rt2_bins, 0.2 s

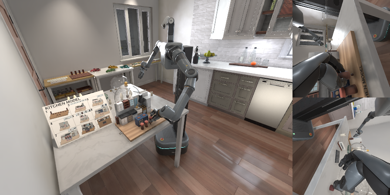R 398 -388 987, 62 18 -77, -29 96 0, 44, tips 17 16 124, 26 77 125, 6 77 125, -13 40 67. L 316 548 923, 68 -14 -72, 21 98 1, 15, tips 16 -31 123, 25 -63 124, 6 -61 124, -14 -43 56. Base. Camera 372 1336 1524, -3 -89 -45, -100 6 -5

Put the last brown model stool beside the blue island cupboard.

0 128 128 128 128 128 128 138 128 128 128 128 128 128 128 128 128 128 128 128 128 128 127 128 128 128 255 128 128 128 128 128 128 128 128 128 128 128 128 128 128 128
